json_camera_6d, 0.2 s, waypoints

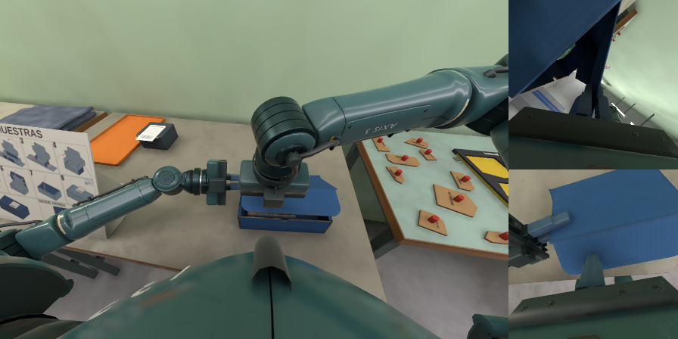R 33 67 372, 1 52 85, 100 4 -4, 0. L -2 34 455, 98 3 20, 6 -99 -16, 7. Base. Head 4 46. Camera 496, 0 -69 -72
{"right": {"position": [0.033, 0.067, 0.372], "rotation": [0.053, -0.851, 0.523, 0.999, 0.041, -0.035], "gripper": 0.000}, "left": {"position": [-0.002, 0.034, 0.455], "rotation": [-0.193, -0.169, 0.966, 0.059, -0.985, -0.161], "gripper": 0.007}, "base": [0.000, 0.000, 0.000], "head": [0.069, 0.804]}

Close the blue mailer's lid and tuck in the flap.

{"right": {"position": [0.034, 0.077, 0.395], "rotation": [0.053, -0.849, 0.525, 0.999, 0.038, -0.039], "gripper": 0.000}, "left": {"position": [-0.002, 0.032, 0.454], "rotation": [-0.190, -0.163, 0.968, 0.053, -0.986, -0.156], "gripper": 0.006}, "base": [0.000, 0.000, 0.000], "head": [0.070, 0.804]}
